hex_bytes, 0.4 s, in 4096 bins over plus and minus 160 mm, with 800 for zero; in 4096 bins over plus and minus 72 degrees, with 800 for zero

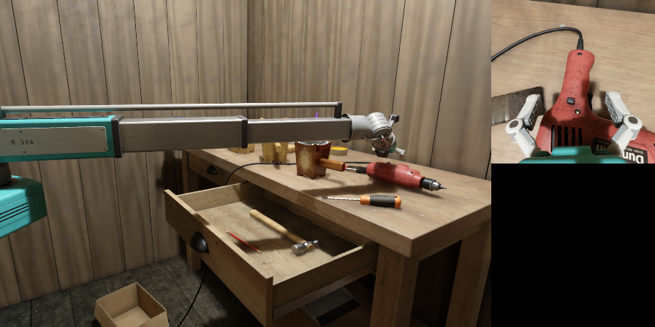R 496 249 1060, 55 59 60, 74 0 -68, 70. Camera 488, 0 25 97, 100 0 0

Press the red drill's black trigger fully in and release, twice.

72E8039287F56CC808000
